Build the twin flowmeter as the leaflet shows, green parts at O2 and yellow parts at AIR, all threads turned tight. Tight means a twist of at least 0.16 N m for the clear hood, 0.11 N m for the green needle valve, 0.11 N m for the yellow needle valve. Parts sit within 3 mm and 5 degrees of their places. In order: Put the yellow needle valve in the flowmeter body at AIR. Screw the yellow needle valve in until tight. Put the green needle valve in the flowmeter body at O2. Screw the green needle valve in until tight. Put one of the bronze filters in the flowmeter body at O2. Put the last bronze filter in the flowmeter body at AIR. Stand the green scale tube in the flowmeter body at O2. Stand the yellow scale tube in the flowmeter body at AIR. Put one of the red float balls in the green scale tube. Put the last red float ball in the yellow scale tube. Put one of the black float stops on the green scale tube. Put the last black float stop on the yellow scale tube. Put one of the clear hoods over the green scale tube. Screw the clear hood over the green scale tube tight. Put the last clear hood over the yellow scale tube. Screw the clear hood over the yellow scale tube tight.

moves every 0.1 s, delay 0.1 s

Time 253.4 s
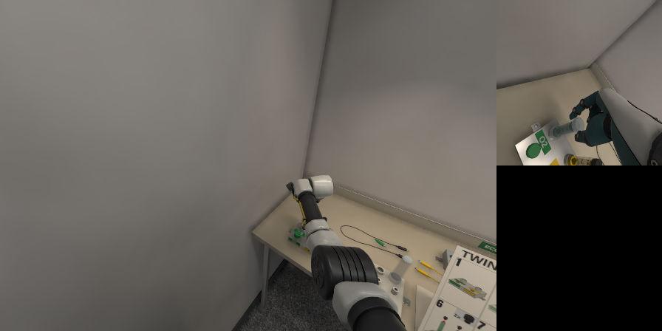C529 R563641404502600500521500598009t503527625i527557626m506545569r490542562l478541556e542590302

Rt515516496i494487493
Rt514517495i494486493
Rt513518495
Rt511519494
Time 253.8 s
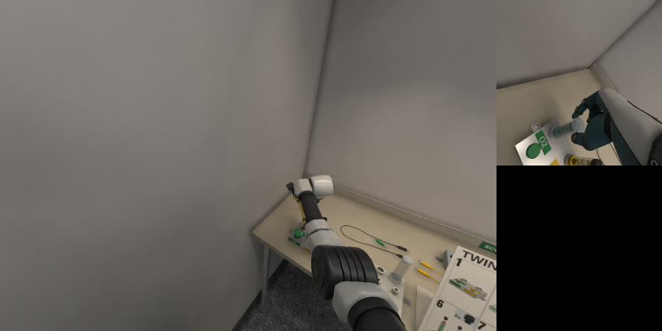C529 R563642404502600499521500598014t511524625i520561626m506545569r490542562l478541556e542590302

Ri500483494
Rt502499499i498502500
Rt500496500i498505500
Rt498496500i500505500
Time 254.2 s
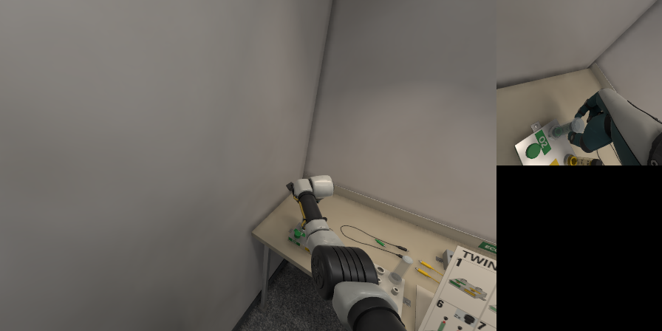C529 R563642404502600499521500598016t515523625i516563626m506545569r490542562l478541556e541590302

Rt493499500i506502500
Rt487503500i512498500
Rt485507500i515494500
Rt489508500i510492500
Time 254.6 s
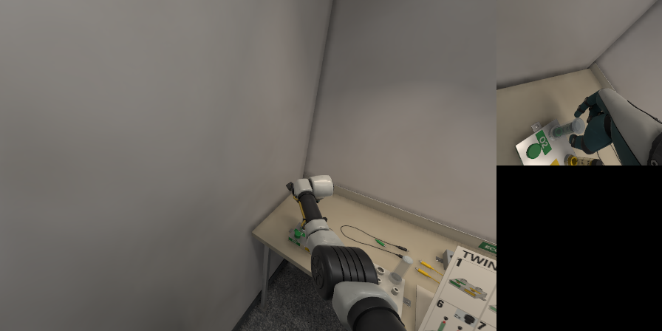C529 R563641404502600499521500598018t506522625i525565626m506545569r490542562l478541556e542590302

Rt499510500i502490499
Rt508514499i493486496
Rt513517498i490483494
Rt515512499i492488495
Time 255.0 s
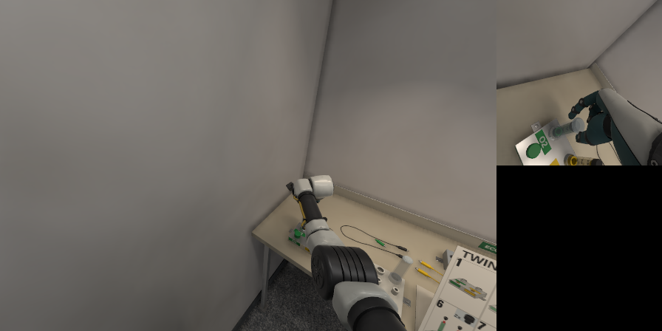C529 R563642404502600499521500598005t500530625i529555625m506545569r490542562l478541556e542590302

Rt515511499
Rt515512498
Rt515514497i494487494
Rt515515496i494487494
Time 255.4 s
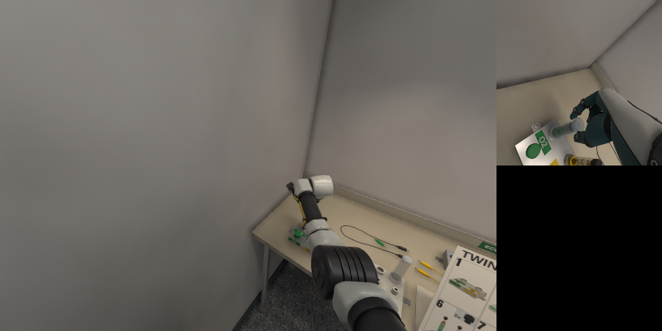C529 R563641404502600499521500598009t504527625i527557626m506545569r490542562l478541556e542590302

Rt514517495i493487493
Rt514518495
Ri496484494
Ri499484494
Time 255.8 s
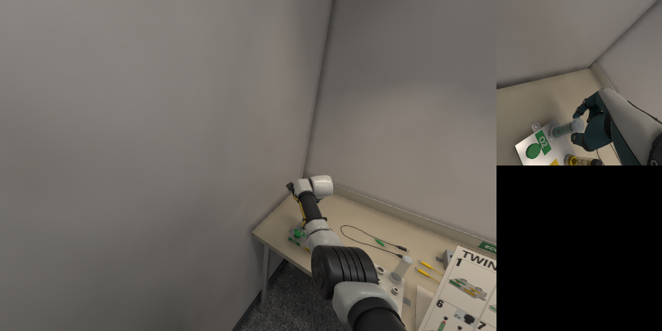C529 R563642404502600499521500598014t511524625i519561626m506545569r490542562l478541556e542590302

Rt504500499i497502500
Rt502497500i498504500
Rt501496500i498505500
Rt497498500i504503500
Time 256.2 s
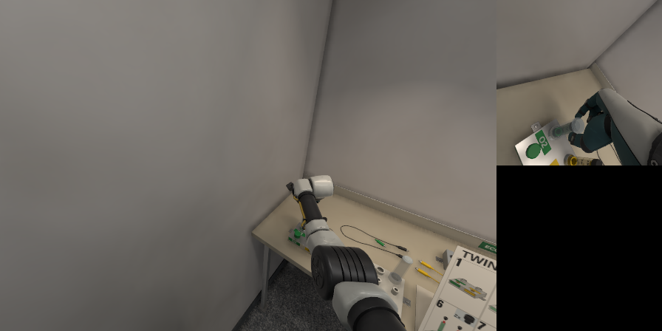C529 R562641404502600499521500598018t515522625i516565626m506545569r490542562l478541556e542590302

Rt490501500i510500500
Rt485505500i514495500
Rt486508500i512493500
Rt494509499i505491499
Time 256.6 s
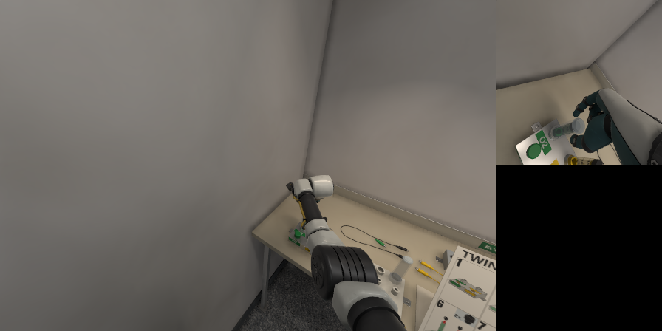C529 R563641404502600499521500598016t502523625i528564626m506545569r490542562l478541556e542590302

Rt505513499i497487497
Rt512516498i491484495
Rt516512499i492487495
hold
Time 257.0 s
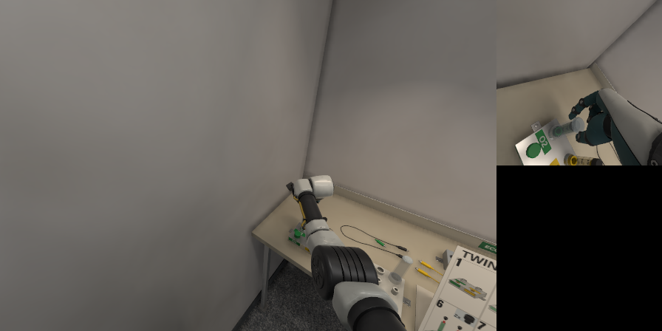C529 R563642404502600499521500598006t500530625i528555625m506545569r490542562l478541556e542590302

Rt515512498i494488495
Rt514514497i493488494
Rt514515497
Rt514516496i493487494
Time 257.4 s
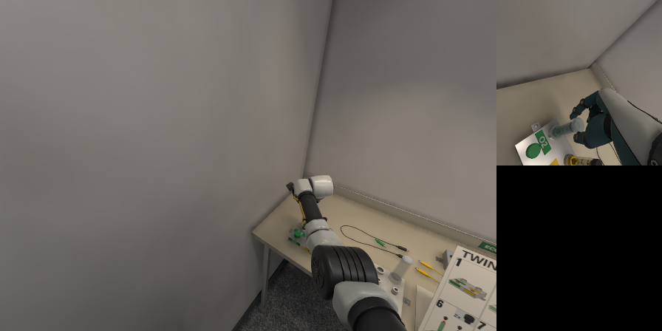C529 R563642404502600499521500598010t505526625i525557626m506545569r490542562l478541556e542590302

Rt514518495
Ri495485494
Rt511520495
Rt504501499i497502500
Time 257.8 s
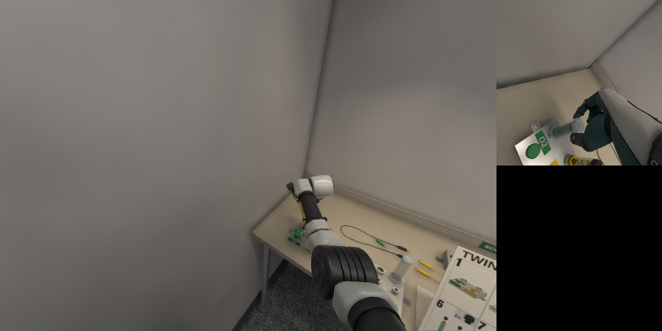C529 R563642404502600499521500598014t513524625i517561626m506545569r490542562l478541556e542590302

Rt501499499i499504500
Rt501496499i500505500
Rt498497500i502503500
Rt493499500i508501500
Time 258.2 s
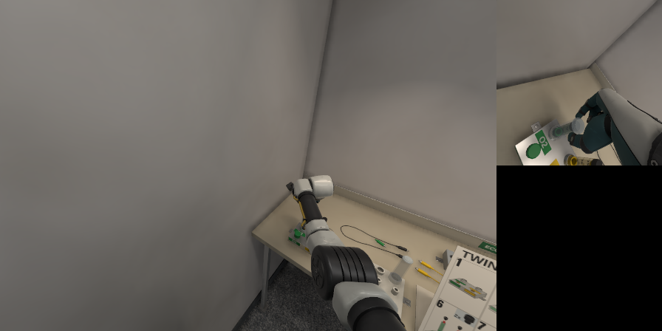C529 R562641404502600499521500598019t515521625i515565626m506545569r490542562l478541556e542590302

Rt486504500i513497500
Rt485508500i514493500
Rt490509500i508492500
Rt501511500i500489498
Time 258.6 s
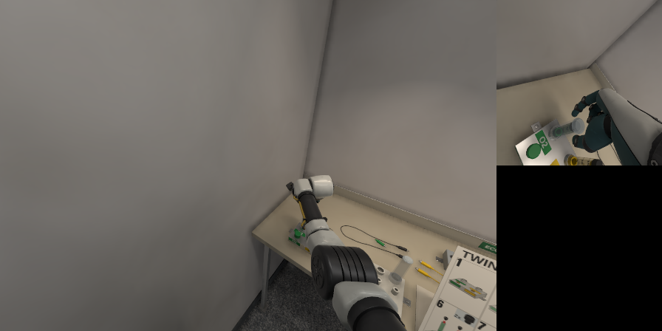C529 R563641404502600499521500598014t500525625i530562626m506545569r490542562l478541556e542590302

Rt510515499i493485496
Rt514517498i491484494
Rt515512499i492488495
hold
